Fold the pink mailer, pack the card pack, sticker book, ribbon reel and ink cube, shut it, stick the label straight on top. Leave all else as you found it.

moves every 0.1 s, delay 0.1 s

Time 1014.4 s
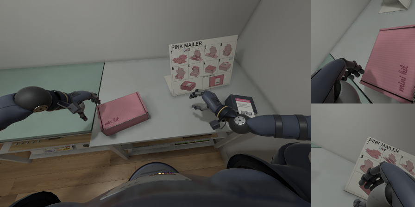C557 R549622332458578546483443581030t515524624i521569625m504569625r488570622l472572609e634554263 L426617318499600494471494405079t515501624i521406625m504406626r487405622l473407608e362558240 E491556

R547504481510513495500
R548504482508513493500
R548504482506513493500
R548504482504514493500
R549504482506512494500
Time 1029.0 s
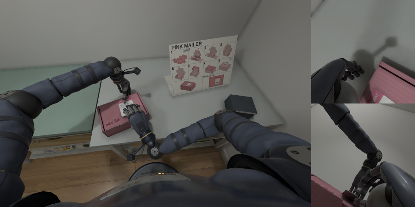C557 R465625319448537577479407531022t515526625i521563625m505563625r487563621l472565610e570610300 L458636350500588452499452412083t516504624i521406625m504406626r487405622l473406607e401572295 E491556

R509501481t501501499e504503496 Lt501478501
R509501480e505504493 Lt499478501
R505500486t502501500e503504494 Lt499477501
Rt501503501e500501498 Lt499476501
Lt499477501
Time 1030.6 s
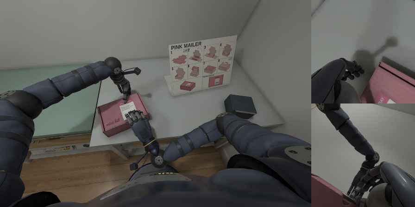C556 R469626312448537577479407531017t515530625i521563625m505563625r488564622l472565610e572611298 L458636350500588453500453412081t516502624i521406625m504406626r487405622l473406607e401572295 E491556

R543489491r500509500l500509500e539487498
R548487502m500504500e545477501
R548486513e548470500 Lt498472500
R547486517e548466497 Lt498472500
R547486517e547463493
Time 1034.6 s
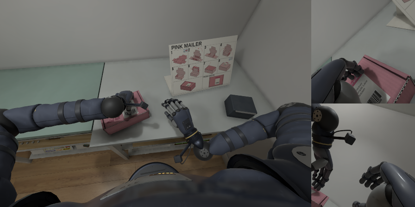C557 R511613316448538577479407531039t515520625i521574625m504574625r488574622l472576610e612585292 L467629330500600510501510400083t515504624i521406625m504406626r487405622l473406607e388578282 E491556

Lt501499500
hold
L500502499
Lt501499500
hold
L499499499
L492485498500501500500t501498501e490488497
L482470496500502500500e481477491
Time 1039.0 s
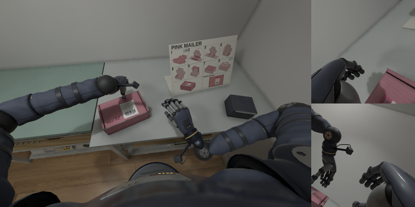C557 R511613316448538577479407531039t515520625i521574625m504574625r488574622l472576610e612585291 L458627353500600510501510400079t515501624i521406625m504406626r487405622l473406607e388574283 E491556

L505505489
L506505487
L506505486t503503500
L506505485t503504500
L506505485t504505500
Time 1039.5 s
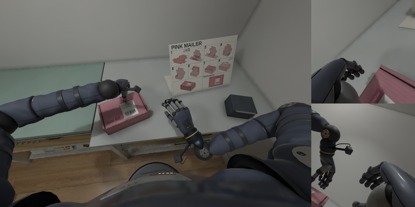C557 R511613316448538577479407531039t515520625i521574625m504574625r488574622l472576610e612585292 L460628349500599510501510401076t513498624i521406625m504406626r487405622l473406607e388575283 E491556

L506504486
L505505487t503505500
L503504491t503504500
hold
hold
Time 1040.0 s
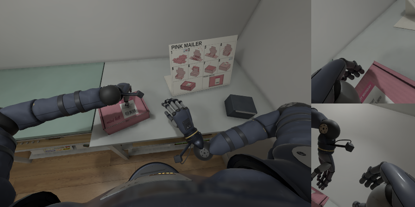C557 R511613316448538577479407531039t515520625i521574625m504574625r488574622l472576610e612585292 L463628343500600510501510400079t515501625i521406625m504406626r487405622l473406607e388577282 E491556

hold
L490485492500501500500
L479468485500502500500e476478484
L467465479501503500500t499499500e467473472
L460474473500505500500t498498500e463475459
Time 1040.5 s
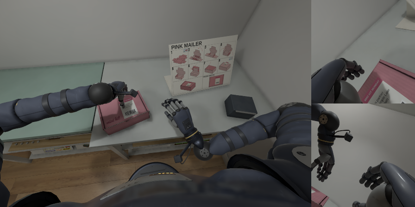C557 R511613316448538576479407531039t515520625i521574625m504574625r488574622l472576610e612585291 L457620338500600510499510400082t517503625i521406625m504406626r487405622l473406607e383572279 E491556

L456479472497506499500
L456480473495507499500
L456481472494507498500
L456481472496507497500
L456481471502505500500
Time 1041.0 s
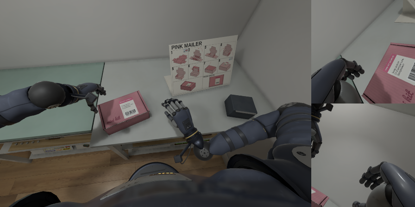C557 R511613316448538576479407531039t515520625i521574625m504574625r488574622l472576610e612585291 L433609323503600503487504401080t515501625i521406625m504406626r487405622l473406607e365559251 E491556

L460482472507502502500
L476489482505500502500
L492496495
hold
hold
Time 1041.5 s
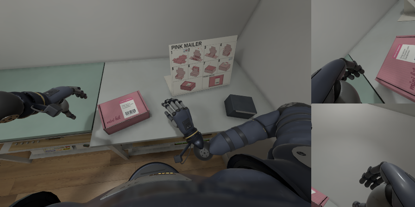C557 R511613317448538577479407531039t515520625i521574625m504574625r488574622l472576610e612585292 L420602314502599510484510402080t515501625i521406625m504406626r487405622l473406607e360552226 E491556

L500500500500500500500
hold
L500500499
hold
hold
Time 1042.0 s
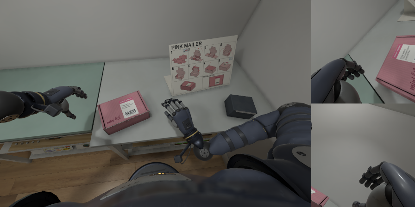C557 R511613316448538577479407531039t515520625i521574625m504574625r488574622l472576610e612585292 L420602314502599510484510402080t515501625i521406625m504406626r487405622l473406607e360552226 E491556

hold
hold
hold
hold
hold
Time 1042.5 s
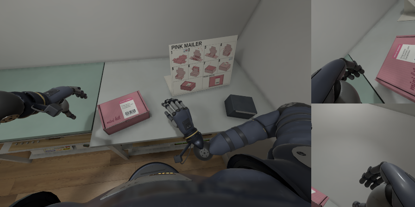C557 R511613316448538577479407531039t515520625i521574625m504574625r488574622l472576610e612585292 L420602314502600510484510402080t515501625i521406625m504406626r487405622l473406607e360552226 E491556

hold
hold
hold
hold
hold
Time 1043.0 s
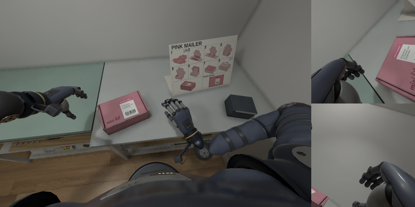C557 R511613316448538577479407531039t515520625i521574625m504574625r488574622l472576610e612585292 L420602314502600510484510402080t515501625i521406625m504406626r487405622l473406607e360552226 E491556

done
